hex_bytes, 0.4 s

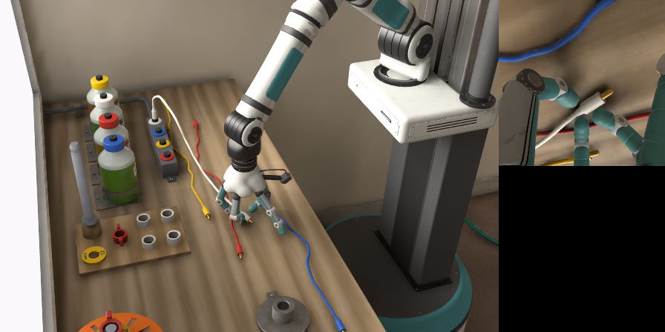R -14 991 1161, 0 100 0, -85 0 -52, 24, tips 0 -20 133, 113 -36 129, 12 16 133, -12 16 133, -111 -36 131. Base. Camera 998, 0 59 81, 100 0 0

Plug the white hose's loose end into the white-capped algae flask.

8067D6855800800800D94800800800800800800800800800800800800800800800800800800
